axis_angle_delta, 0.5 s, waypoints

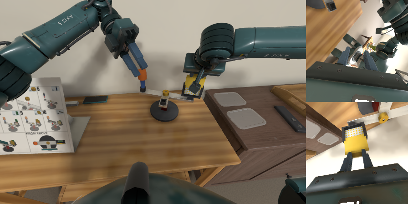R 500 -216 253, 64 -24 -73, 34 94 -1, 29. L 444 1 317, -58 -47 -67, -51 -43 74, 42. Base. Head -6 43. Camera 112 -8 489, 73 -7 -68, -10 -100 0

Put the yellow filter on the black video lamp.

right position: -0.1 0.0 -4.4; gripper: 0.1
left position: 0.0 0.0 0.0
base: 0.0 0.0 0.0
head: 0.1 0.0
